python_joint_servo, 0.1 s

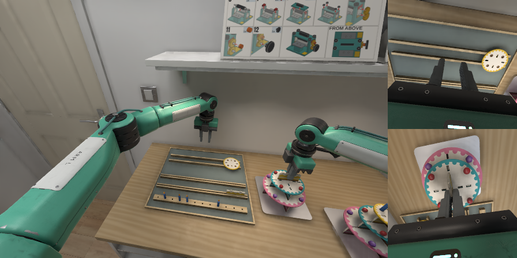R joints 90 54 -91 104 89 -90 -41, 579 -299 145, -2 -2 -100, -100 0 2, 3. L joints 90 8 -91 52 91 -89 41, 756 48 147, 0 0 -100, -4 -100 0, 30. Torso joints 666. Base. Camera 145 12 617, 82 13 -55, 15 -99 0
right.servo_j([1.563, 0.941, -1.588, 1.807, 1.554, -1.576, -0.708])
right.gripper.move(0.003)
left.servo_j([1.569, 0.148, -1.594, 0.906, 1.584, -1.550, 0.715])
left.gripper.move(0.030)
torso.move(0.666)
base.move(0.000, 0.000, 0.000)

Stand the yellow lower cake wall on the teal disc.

right.servo_j([1.556, 0.939, -1.590, 1.803, 1.547, -1.569, -0.709])
right.gripper.move(0.000)
